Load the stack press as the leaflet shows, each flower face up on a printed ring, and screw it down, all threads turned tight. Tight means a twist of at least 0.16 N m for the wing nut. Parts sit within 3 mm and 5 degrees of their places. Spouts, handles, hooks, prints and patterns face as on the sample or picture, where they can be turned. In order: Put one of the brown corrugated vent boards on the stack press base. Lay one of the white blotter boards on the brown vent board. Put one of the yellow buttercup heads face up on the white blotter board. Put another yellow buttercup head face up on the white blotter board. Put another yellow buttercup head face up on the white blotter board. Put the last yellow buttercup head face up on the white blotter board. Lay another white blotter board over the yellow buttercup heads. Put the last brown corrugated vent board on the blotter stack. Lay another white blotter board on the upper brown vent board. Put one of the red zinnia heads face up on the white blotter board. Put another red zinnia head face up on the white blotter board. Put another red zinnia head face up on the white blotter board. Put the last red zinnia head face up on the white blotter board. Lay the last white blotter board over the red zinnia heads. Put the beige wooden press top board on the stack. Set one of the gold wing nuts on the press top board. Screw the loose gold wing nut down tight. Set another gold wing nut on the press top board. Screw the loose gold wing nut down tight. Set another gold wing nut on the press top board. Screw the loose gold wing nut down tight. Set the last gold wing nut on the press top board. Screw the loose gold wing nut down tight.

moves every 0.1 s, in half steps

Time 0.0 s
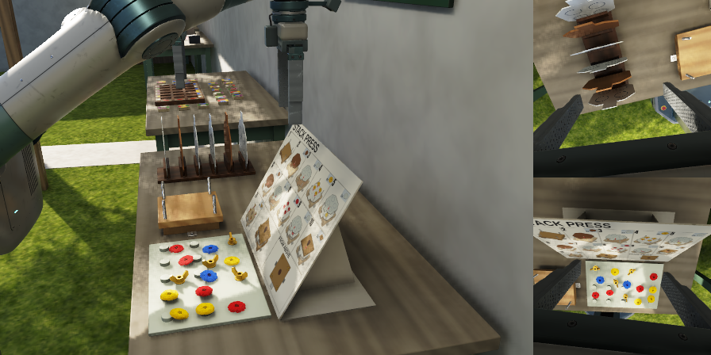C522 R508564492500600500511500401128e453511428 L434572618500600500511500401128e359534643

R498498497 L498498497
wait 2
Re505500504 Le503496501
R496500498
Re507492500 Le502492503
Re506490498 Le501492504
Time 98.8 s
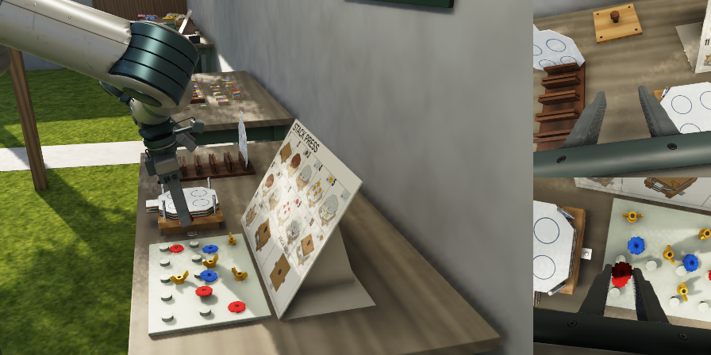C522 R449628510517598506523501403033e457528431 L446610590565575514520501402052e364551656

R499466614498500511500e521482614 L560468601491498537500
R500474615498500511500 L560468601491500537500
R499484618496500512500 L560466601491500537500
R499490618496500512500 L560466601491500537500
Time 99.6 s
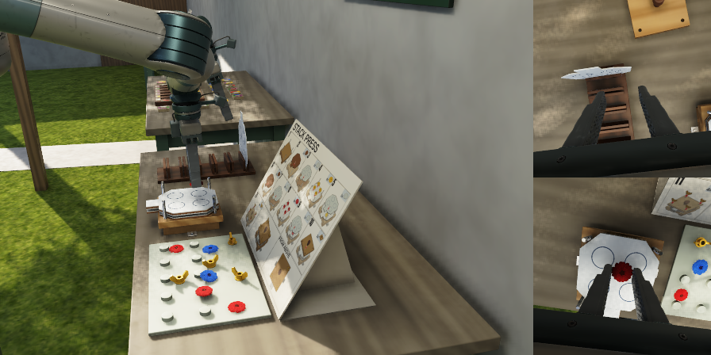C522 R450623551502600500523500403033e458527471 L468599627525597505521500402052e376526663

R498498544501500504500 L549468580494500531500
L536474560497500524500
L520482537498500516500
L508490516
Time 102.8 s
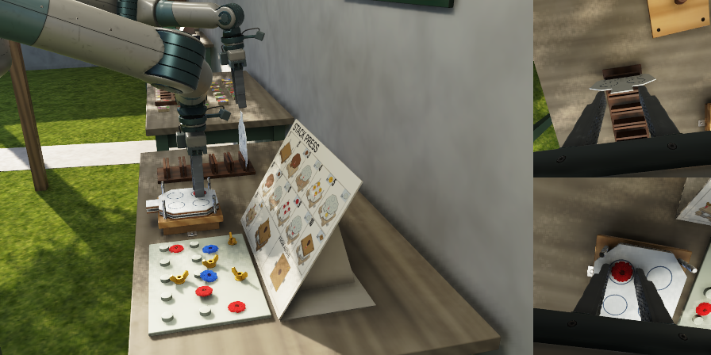C522 R450634558500600500523500403040e454535478 L476595640508600502520500402052e387522658

R498476497
R497458488e512474492
R495444474e519462478
R494444448
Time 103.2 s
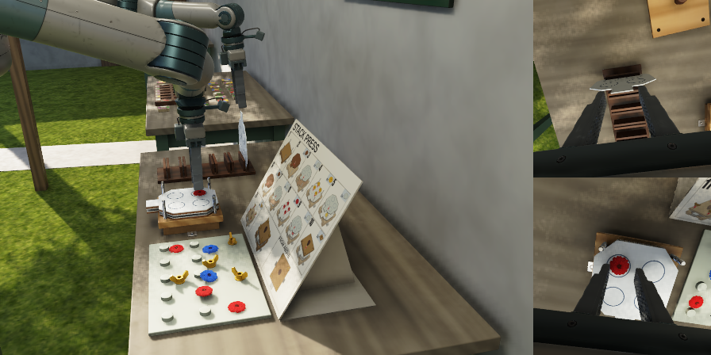C522 R450628556500600500523500403040e456530476 L476595640508600502520500402052e387522658

R490458420500502500500
R489474397
R484488383e517484400
R482498380
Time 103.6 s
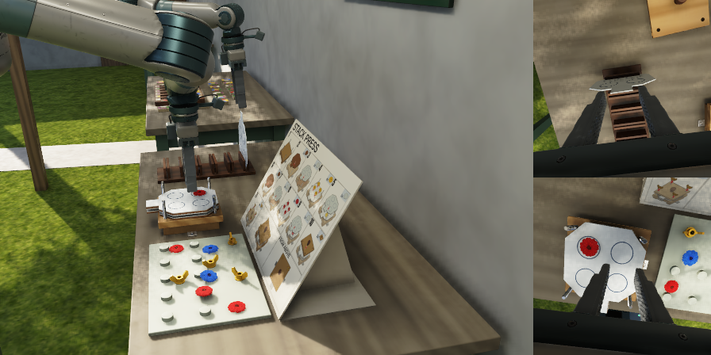C522 R448623538501600501523500403040e460526461 L476595639508600502520500402052e387522658

R481506378498502501500
R480520384
R481536388498502501500
R480552398e485524416
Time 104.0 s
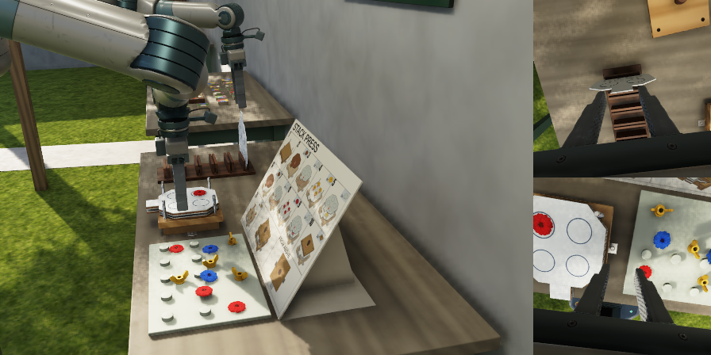C522 R445627518500600500522500402040e460527443 L476595640508600502520500402052e387522658

R482562408e481528428
R484556429e483526449
R488544450500502500500e486522464
R492526469
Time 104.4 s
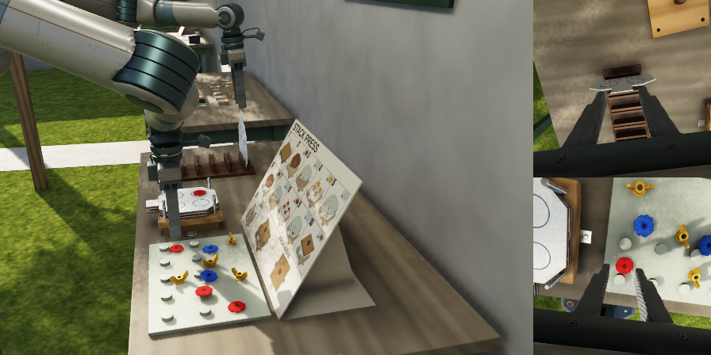C522 R442636507500600500521500402040e456531432 L476595639508600502520500402052e387522658

hold
hold
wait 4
R497500499
hold
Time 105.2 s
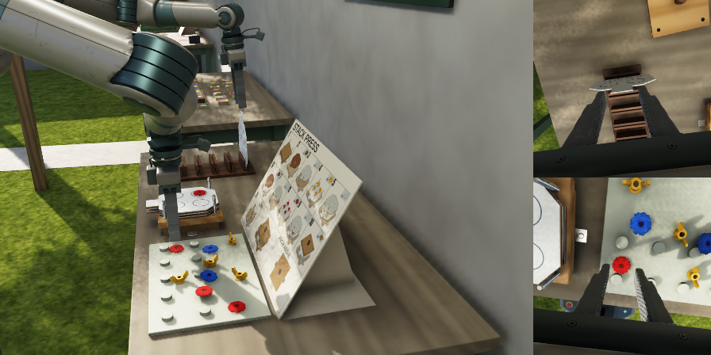C522 R442637506500600500521500402040e456532431 L476595640508600502520500402052e387522658

hold
R499498498
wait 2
R499506498
R499516498
R499528498
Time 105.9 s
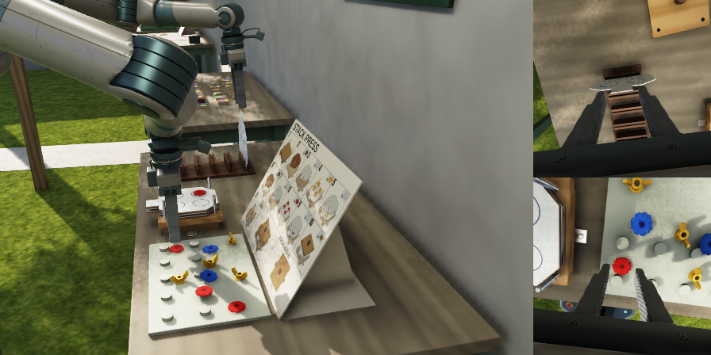C522 R442638506500600500521500402040e456533431 L476595640508600502520500402052e387522658

R498536497
R498536497
R498532497
R497524499
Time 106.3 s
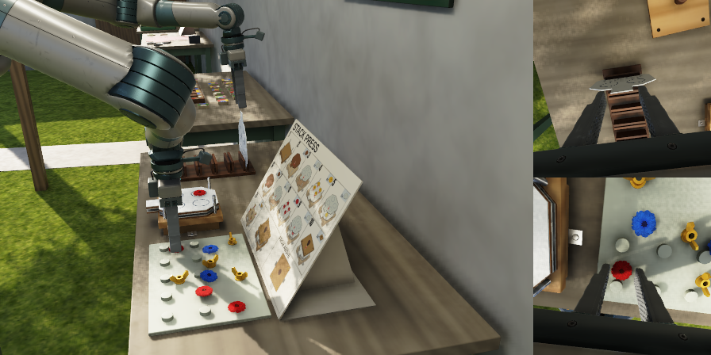C522 R442645506500600500520500402040e454537432 L476595640508600502520500402052e387522658

R499514498
hold
hold
R499500498
R499500498500500500497
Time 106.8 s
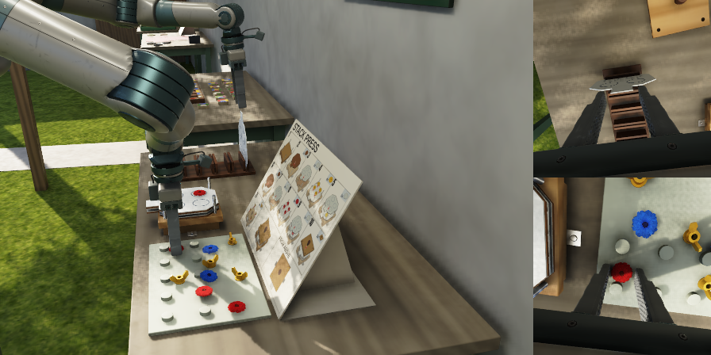C522 R442647506500600500521500402040e454538432 L476595640508600502520500402052e387522658

hold
hold
R497498499500500500497
hold
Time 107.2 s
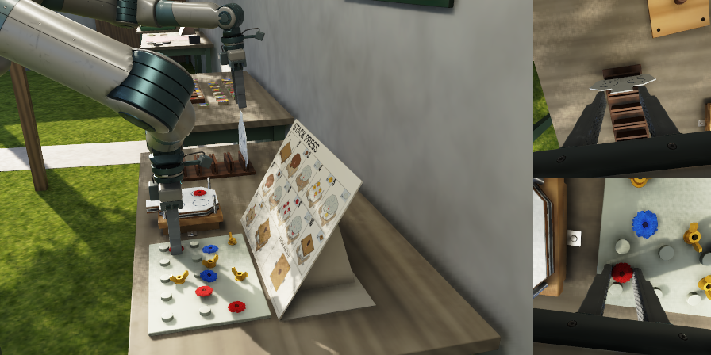C522 R442647506500600500521500402034e454538432 L476595640508600502520500402052e387522658

R499498498500500500497
R498498497
hold
R498492497
R499484498
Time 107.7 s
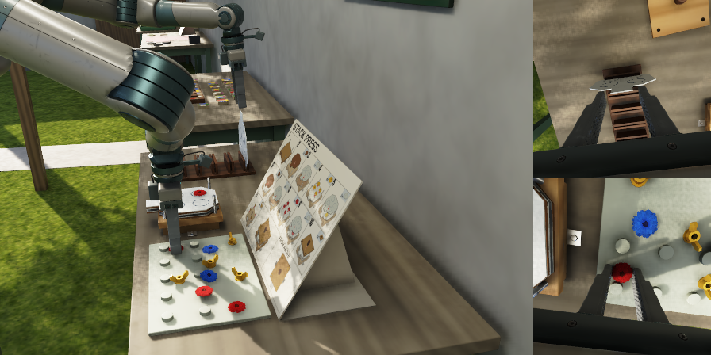C522 R442646506500600500521500402033e454538432 L476595640508600502520500402052e387522658

R498464504e511476502
R496442512e516464506
R494424528e521458520
R491416547e522458536
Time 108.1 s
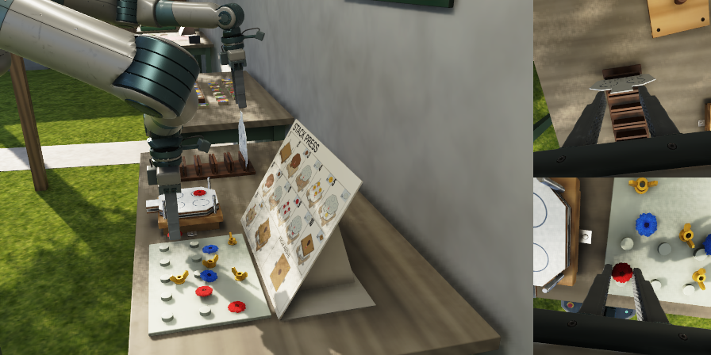C522 R442636509500600500520500402033e456533433 L476595639508600502520500402052e387522658

R488418568e522464558
R485426582e519470576
R483442593e514480587
R483460598e508488595
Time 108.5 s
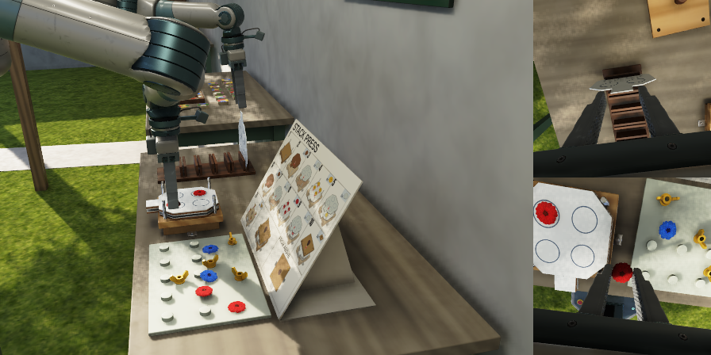C522 R439624524500600500521500402033e459528445 L476595640508600502520500402052e387522658

R483478600
R481490602
R480498600
R482502599
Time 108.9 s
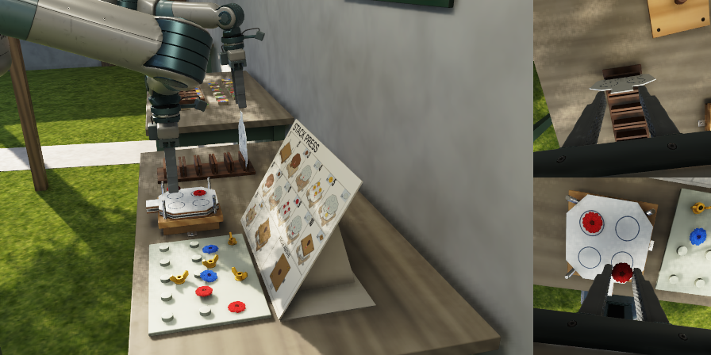C522 R436623542500600499521499402033e459529462 L476595640508600502520500402052e387522658

R484502585
R489502563e486506562
R494500538e492500539
hold
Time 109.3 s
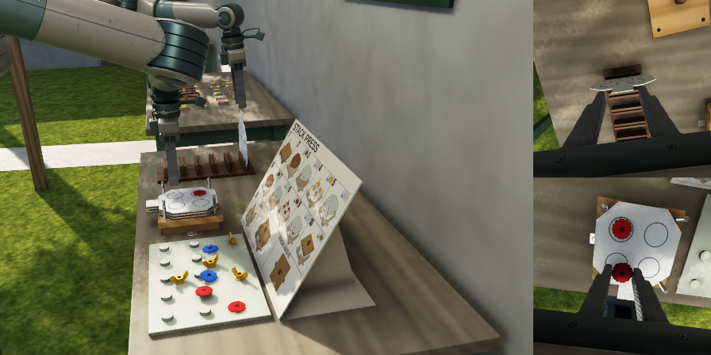C522 R435623553500600499520499402033e456530474 L476595640508600502520500402052e387522658

R498498504
hold
hold
hold
R497506502
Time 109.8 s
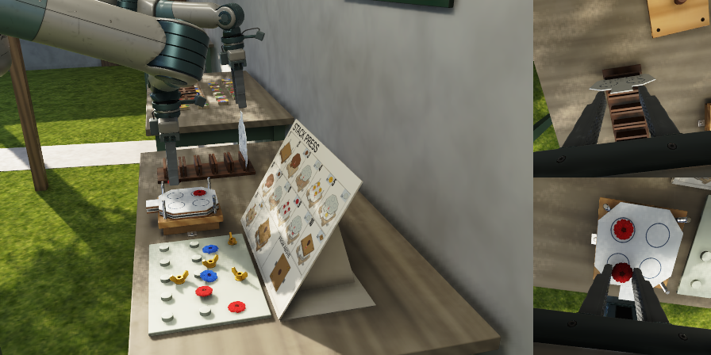C522 R435623553500600500521500402033e456530475 L476595639508600502520500402052e387522658

R498516504
R497530507
R499540506
R498542504
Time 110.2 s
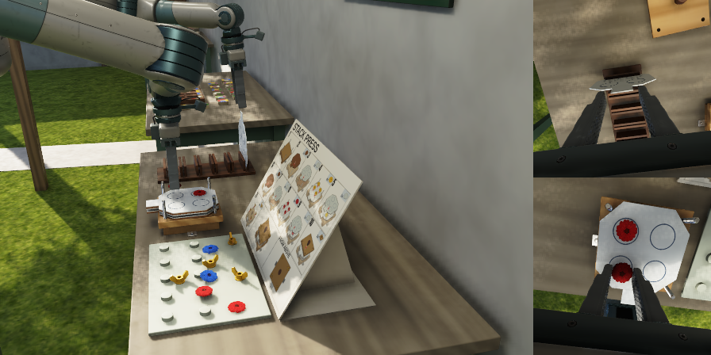C522 R435627554500600500521500402033e455533477 L476595640508600502520500402052e387522658

R498536501
R496526498
R499514498
R499506498
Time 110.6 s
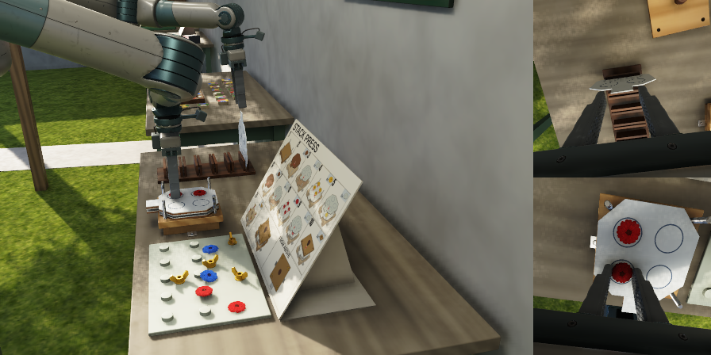C522 R435633555500600499521500402033e453537477 L476595640508600502520500402052e387522658

R499500498502500499507
hold
R498496497
R498486497
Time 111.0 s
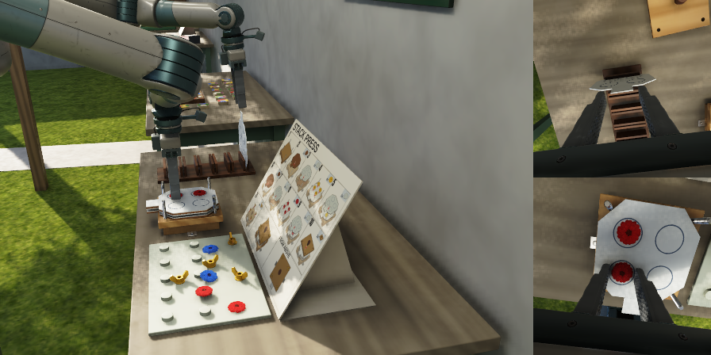C522 R435634555500600500521500402040e453537477 L476595640508600502520500402052e387522658

R499472496
R504454485e515468490
R511442469
R523448437
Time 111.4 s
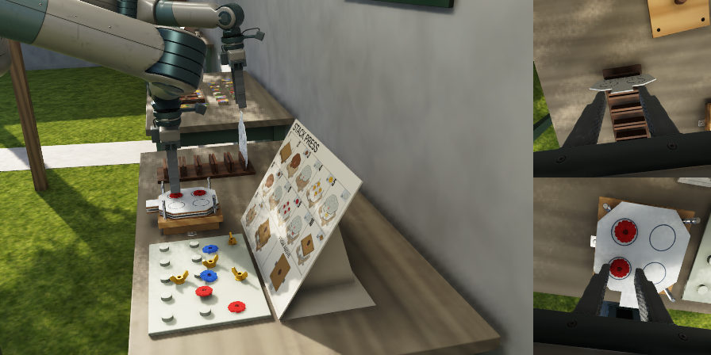C522 R435627553500600500520500402040e456532475 L476595640508600502520500402052e387522658

R534464410
R542482390e523474393
R547494382e517476388
R549504379e510480385
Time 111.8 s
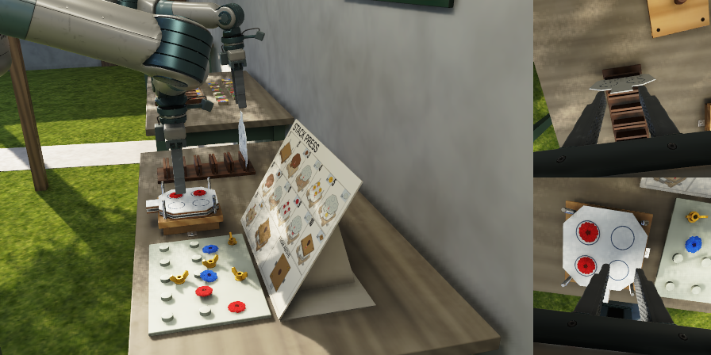C522 R442623536500600501521500402040e460527457 L476595639508600502520500402052e387522658

R549510379e503484385
R550512380e497486387
R550514380e492486390
R548516381e487488394
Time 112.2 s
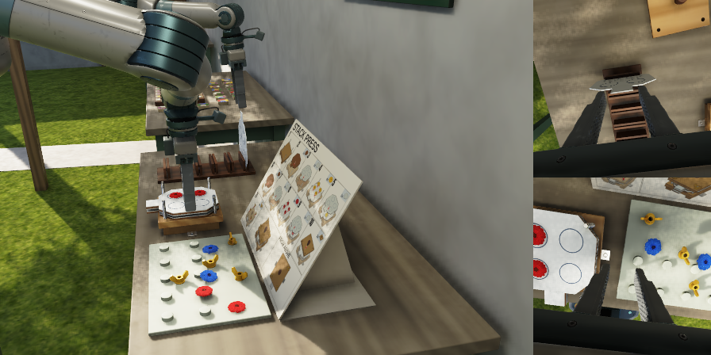C522 R450625518500600501521500402040e459525437 L476595640508600502520500402052e387522658

R548516384e483488398
R547518387e480486405
R547518387
R547520387
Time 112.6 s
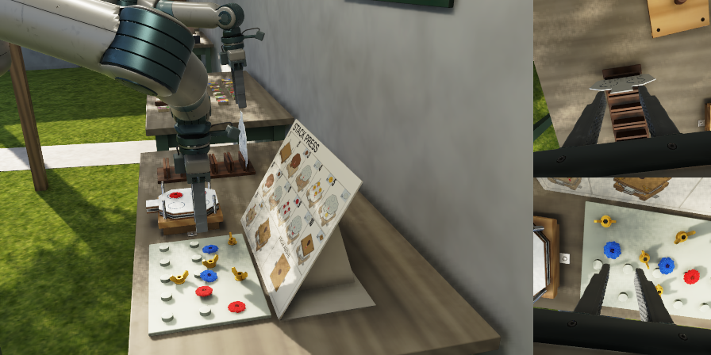C522 R460628496500600500521500402040e456522419 L476595639508600502520500402052e387522658

R547520387
R547520387
R547520387e472488432
R547520387e472484437
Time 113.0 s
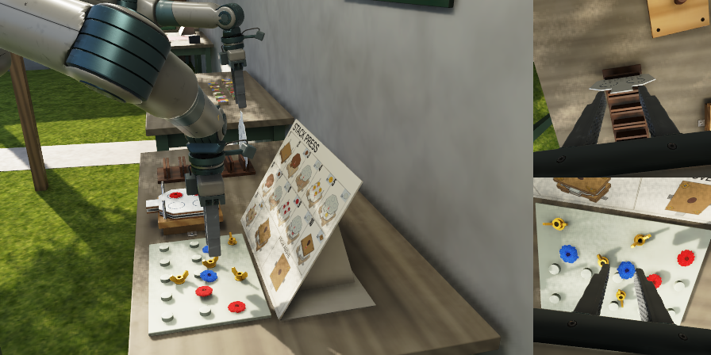C522 R468632476500600500521500402040e450521405 L476595639508600502520500402052e387522658

R548518388
R548518391
R544518396
R533514416
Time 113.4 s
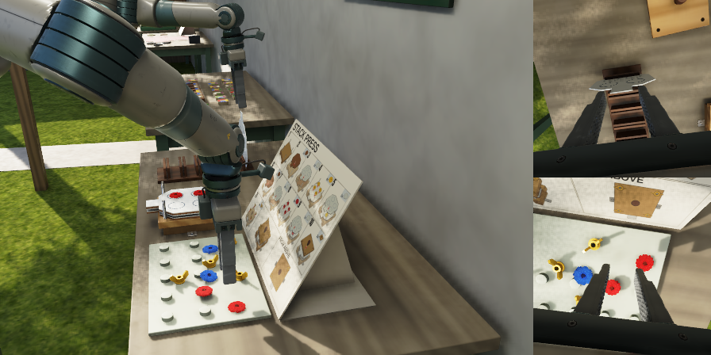C522 R477636457500600500521500402040e445519395 L476595639508600502520500402052e387522658

R523510441
R512504468
hold
hold
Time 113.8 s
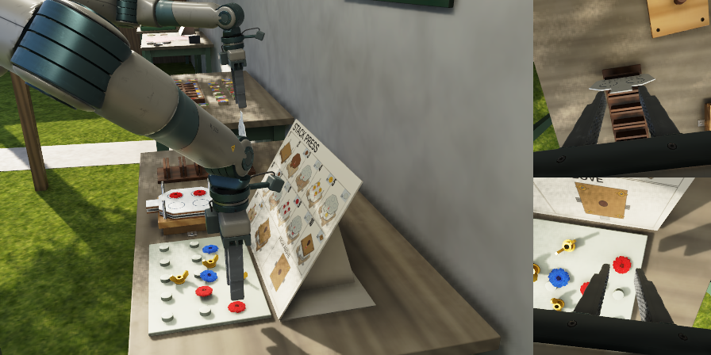C522 R480637449500600500521500402040e442519391 L476595639508600502520500402052e387522658

hold
hold
hold
R498498501
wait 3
R497506499
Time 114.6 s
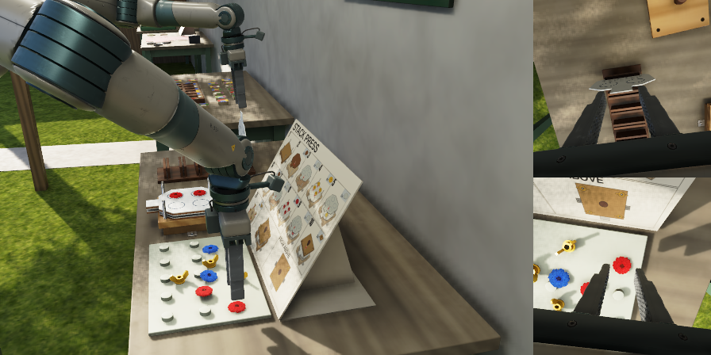C522 R480637450500600500521500402040e443519391 L476595639508600502520500402052e387522658

R497514499
R497528499e507516517
R498536501e510518522
R497538499
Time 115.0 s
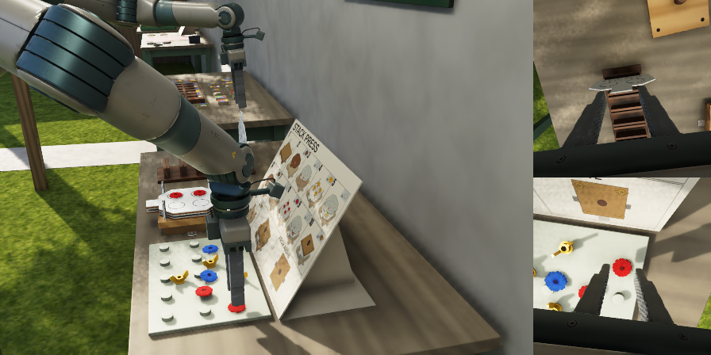C522 R480641450500600500520500402040e443521393 L476595639508600502520500402052e387522658

R497532499
R500520500
R497512499
R499506498
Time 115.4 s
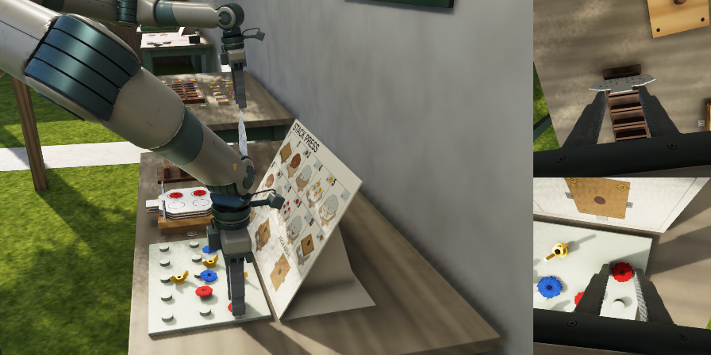C522 R480646450500600500521500402040e444524395 L476595639508600502520500402052e387522658

R497502499
hold
R498498501500500500497
R497498499500500500496
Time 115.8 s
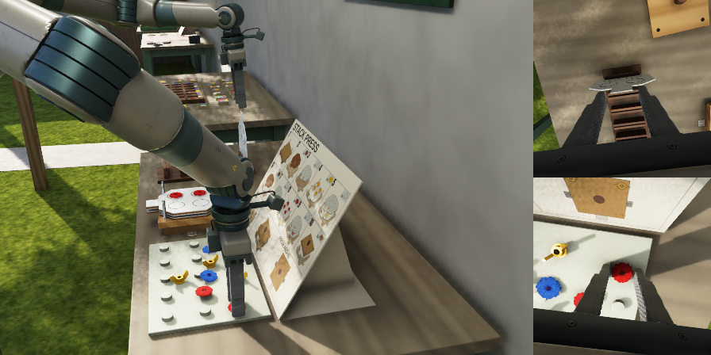C522 R480647450500600500520500402037e444524395 L476595639508600502520500402052e387522658

hold
R499498498500500500497
hold
R497498499500500500497
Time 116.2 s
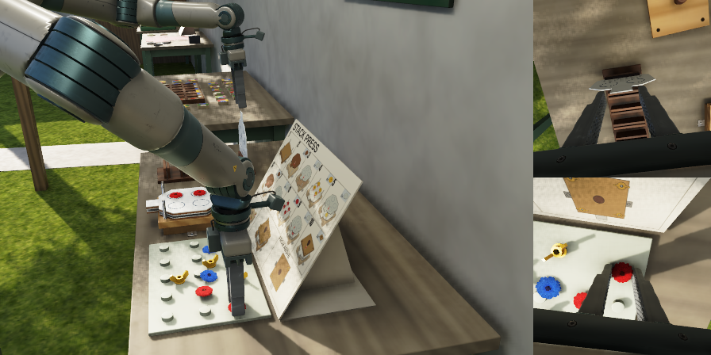C522 R480647450500600500521500402033e444524395 L476595639508600502520500402052e387522658

hold
R497498499
R499496498500500500496
R500490500500500500509
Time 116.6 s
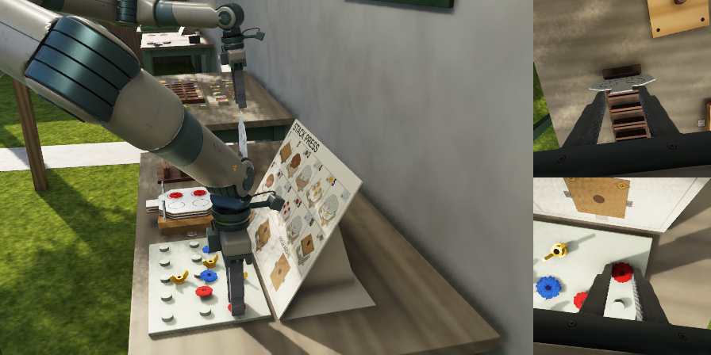C522 R480646450500600500521500402032e444524395 L476595639508600502520500402052e387522658

R498478501
R495462511
R489446524
R483442550
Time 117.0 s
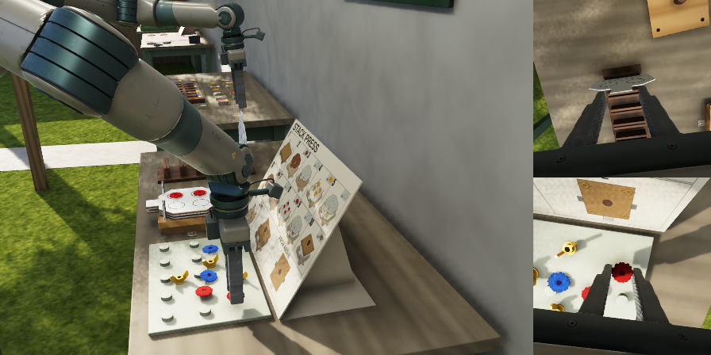C522 R479640452500600500520500402033e444521394 L476595639508600502520500402052e387522658

R475446574e526478531
R470458595
R467466606
R465474610
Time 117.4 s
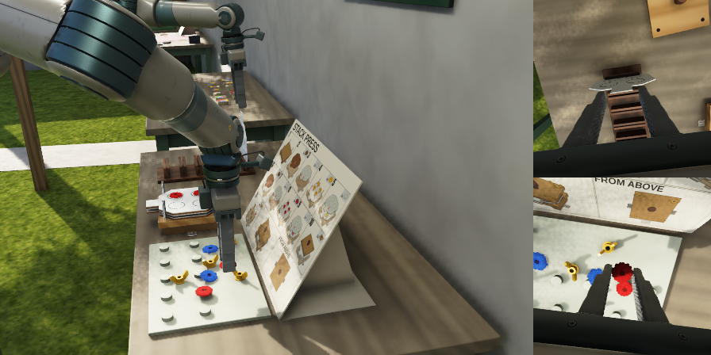C522 R475633466500600500521500402033e448519400 L476595639508600502520500402052e387522658

R465478610
R465480610e534510580
R464480608e534508588
R463480611e532506587
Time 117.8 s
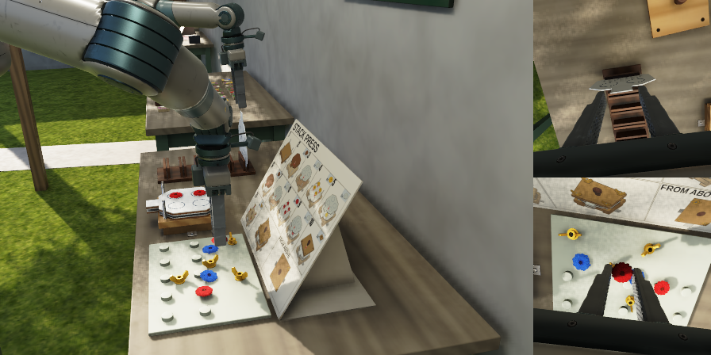C522 R469629488500600500520500402033e454520413 L476595639508600502520500402052e387522658

R463480611e529510594
R465482613e524512594
R466482612e521512597
R465482610e518512599
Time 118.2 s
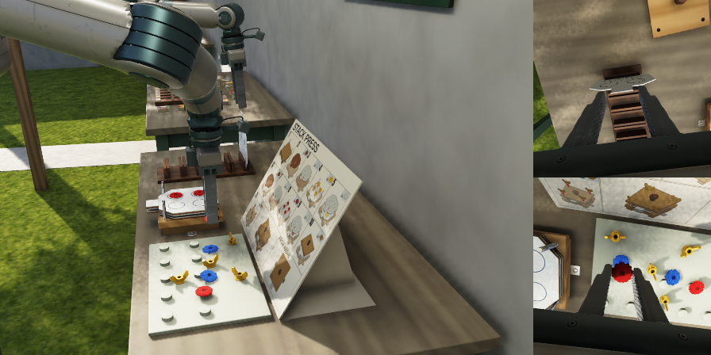C522 R464627505500600500521500402033e459522429 L476595640508600502520500402052e387522658

R463484611e514512604
R463484611e509512604
R465486610e505512605
R465490605e500512601
